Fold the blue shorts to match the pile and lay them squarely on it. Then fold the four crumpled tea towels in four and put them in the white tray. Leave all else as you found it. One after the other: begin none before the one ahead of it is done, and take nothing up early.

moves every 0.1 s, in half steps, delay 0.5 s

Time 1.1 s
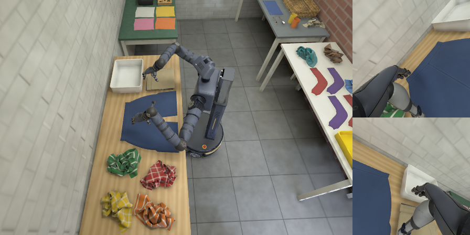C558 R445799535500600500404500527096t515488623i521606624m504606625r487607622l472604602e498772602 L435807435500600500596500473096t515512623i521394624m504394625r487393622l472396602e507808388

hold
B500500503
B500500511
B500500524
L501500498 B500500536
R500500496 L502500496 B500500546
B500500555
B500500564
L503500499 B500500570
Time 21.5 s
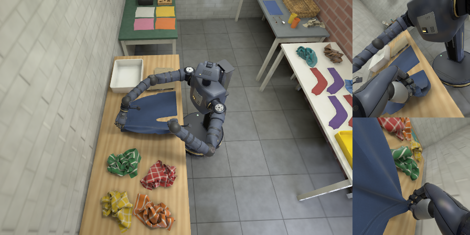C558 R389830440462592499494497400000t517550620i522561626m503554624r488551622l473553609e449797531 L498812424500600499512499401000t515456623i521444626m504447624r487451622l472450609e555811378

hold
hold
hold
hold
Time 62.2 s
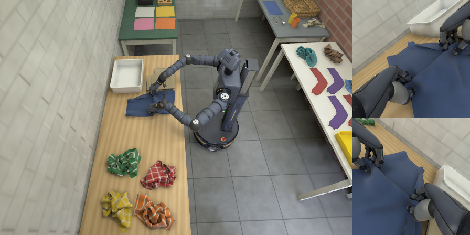C558 R448851534499599486403496475001t517545621i521561625m504561625r488558622l472557610e528807606 L450851491499599514598504483003t517456621i521439625m504438625r488440621l472441610e534802424

R501450503500502504500t503525486 L502448501500500504500t502475487l500501500
R499450502500500504500 L500450500500498504500
R500452500500500504500 L501452498500498504500m500510496
R502452501500502504500 L501452498499500506500t502475486i498520492l500501500
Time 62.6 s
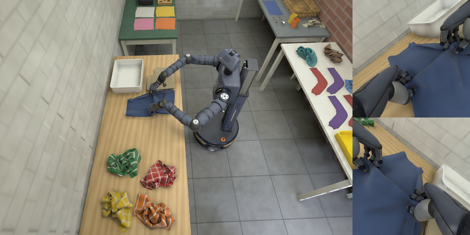C558 R448846534498599486403495476000t517545621i520561625m503560624r488557622l472557609e528805606 L450846490497599514599505484001t517456621i522439625m504439625r488441620l472441610e535801424

R502452501500502504500m501491496e503470504 L503450499e504476500
R501450503499500506500 L503452499498498504500e502478501
R501450503499500506500 L500452500500498504500i499521492e502484501
R501452503500502504500 L500452500499498506500
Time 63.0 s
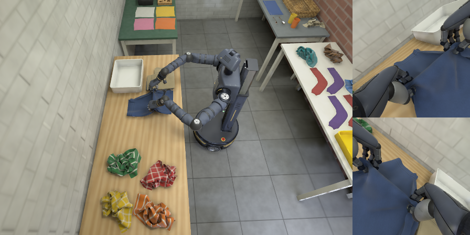C558 R448837534495599486403492476000t517545621i520561625m503560624r488556622l472557609e528800607 L450837490494599514598508485001t517455621i522439625m504439625r488441620l472442610e535798423

R500454500500502504500 L501454498
R500460500 L501460498498498504500t503474486m501510496l500501500
R501472503501500503500 L501472498
L500484500499500502500
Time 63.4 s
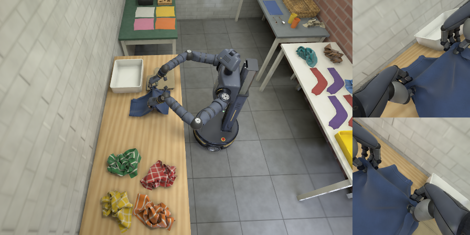C558 R448825534491598485403487477000t517545621i520561625m504560624r488556622l472557609e528794608 L450825490490599513598512485001t517455621i520438625m504440625r488441620l472443610e536794423

Lm500511495
R499500502
hold
Li500522491
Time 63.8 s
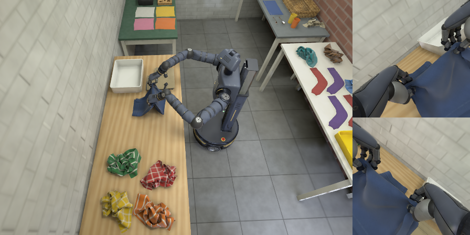C558 R448818534489598485404485478000t517545621i520561625m504560624r488556622l472557609e529791607 L450818490487598512598515486001t517455621i520439626m504440625r488441620l472443610e536791424

R501498503
R501490503 L501492498
R501476503501502503500 L501478498501500503500
R502458501500502504500 L502456501502500505500
R502442501501500507500 L502442501499500506500
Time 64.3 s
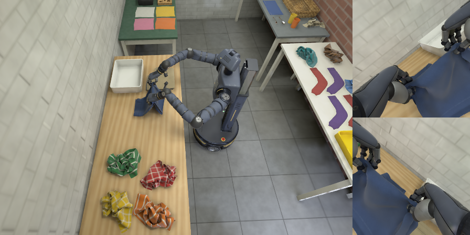C558 R448816534488598486404485478000t517545621i520561625m504560624r488556622l472557609e529790607 L450817490486598512598515486001t516455622i520438626m503440626r488441620l472444610e536791424

R501432503500500509500 L502432501499500506500
R500432504500502509500e507464495 L501432503501498507500e501472507
R498432504500502509500e508462493 L499432502500498509500e501470507
R498432504500502509500e510466494 L498432504499500511500
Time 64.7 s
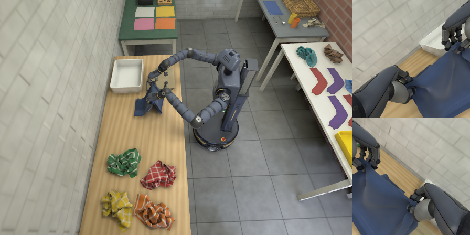C558 R448810534486598486404483478000t517545621i520561625m504560625r488556622l472557609e529788607 L450810490484598513597518486001t517455622i522439626m503440626r488441620l472444610e536790424

R497436510499500511500 L496436509499500511500
R494440517499500511500 L494438517501498512500
R491448531499502511500 L490448533499498511500
R488460546500502509500 L488460547500498509500
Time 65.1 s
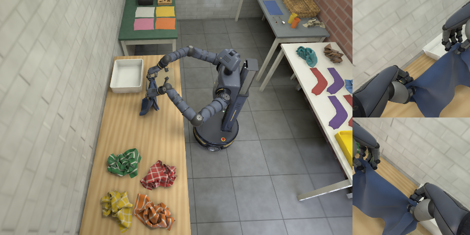C558 R447796535479597486405477479000t517545621i520561625m504560625r488556622l472557609e531781605 L449796490479597513596523486001t517455622i522439626m503440626r488442620l472444610e536785426

R487470558501502507500 L487470558501498507500
R485476562499502506500 L487476563499500506500
R487480563499500506500 L487480563499500506500e480476544
R487484563499500506500 L488482561499498506500
